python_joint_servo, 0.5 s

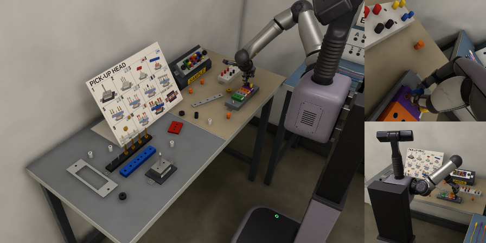R joints 137 41 16 116 88 75 -29, 416 -312 920, 0 0 -100, -9 -100 0, 1, tips 13 30 105, 13 50 106, 5 38 54, -8 35 49. Torso joints 785. Base. Camera -48 1016 1833, 40 -64 -65, -85 -53 0
arm.servo_j([2.398, 0.714, 0.271, 2.028, 1.527, 1.307, -0.510])
arm.gripper.move(0.001)
arm.move_thumb(0.013, 0.030, 0.105)
arm.move_index(0.013, 0.050, 0.106)
arm.move_middle(0.005, 0.038, 0.054)
arm.move_ring(-0.008, 0.035, 0.049)
torso.move(0.785)
base.move(0.000, 0.000, 0.000)

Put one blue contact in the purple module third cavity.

arm.servo_j([2.376, 0.710, 0.272, 2.025, 1.517, 1.296, -0.495])
arm.gripper.move(0.000)
arm.move_thumb(0.015, 0.048, 0.099)
arm.move_index(0.016, 0.032, 0.099)
arm.move_ring(-0.008, 0.036, 0.048)
